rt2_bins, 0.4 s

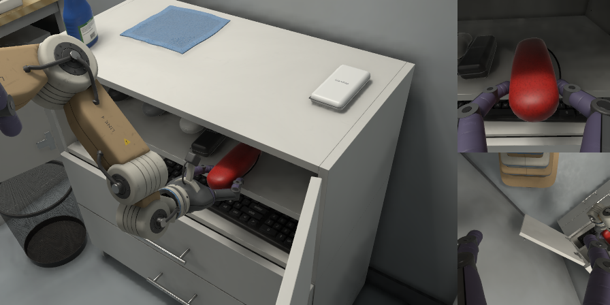R 279 55 1127, 0 0 -100, 0 100 0, 126, tips 0 -74 146, 0 74 147. L 482 513 673, 65 67 -36, 72 -70 0, 51, tips 0 34 145, 0 -34 146. Camera 410 -197 1340, 9 76 -65, 99 -16 -5

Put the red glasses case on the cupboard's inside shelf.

0 128 128 128 128 128 128 0 128 128 128 128 128 128 147 149 126 128 128 128 181 128 128 128 128 128 128
